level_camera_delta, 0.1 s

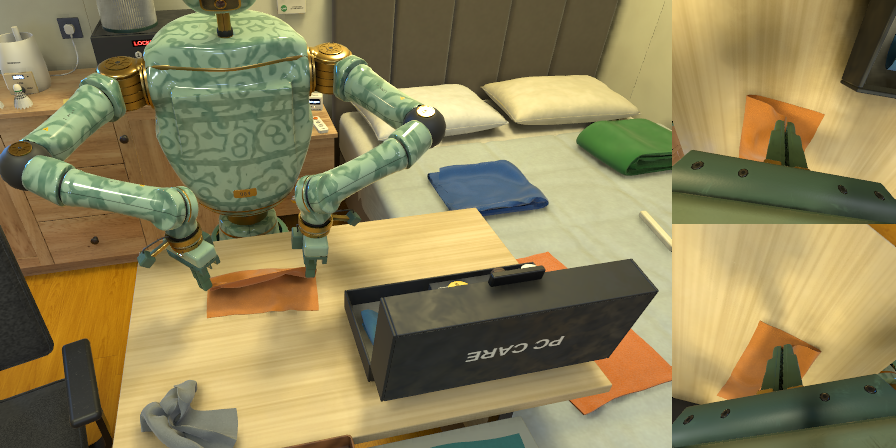R -279 751 806, 12 99 8, -78 4 62, 2. L -56 749 845, -11 99 6, 13 8 -99, 2. Base. Camera 811, 0 59 81, 100 0 0

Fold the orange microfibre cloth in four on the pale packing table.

R502511490501500500498 L503512488503500501499 B500500500
